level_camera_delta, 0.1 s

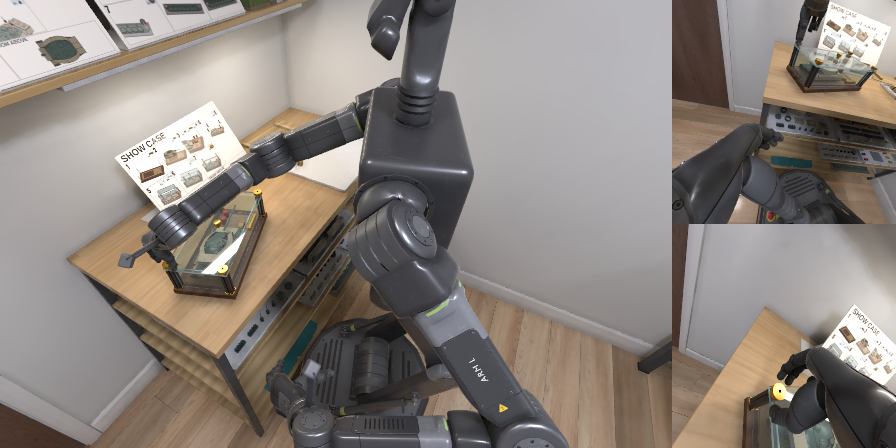R -429 669 543, -4 100 5, -80 -6 59, 36, tips 15 22 124, 24 72 125, 6 73 125, -10 40 66, -21 39 60. L -67 750 304, 31 66 69, 95 -21 -23, 96, tips 15 12 123, 21 -106 124, 4 -106 125, -13 -107 122, -28 -104 102. Base. Camera 804, 0 70 71, 100 -1 0

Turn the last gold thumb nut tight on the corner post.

R500490500500500500507t500494500i500505500m500506500r500500499l500500500 L500500500 B500500500
